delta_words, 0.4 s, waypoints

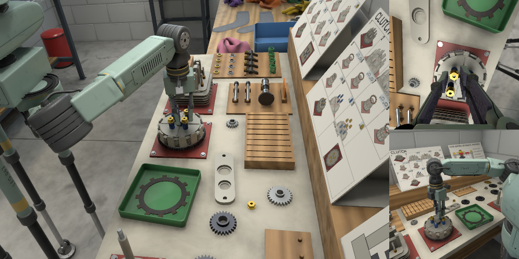R -84 576 817, 0 100 0, -100 0 -5, 25. Base. Camera 691, -6 61 79, 100 9 0

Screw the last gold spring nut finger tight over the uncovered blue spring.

R right 10 up 30 near 20 ccw 17 B500500500
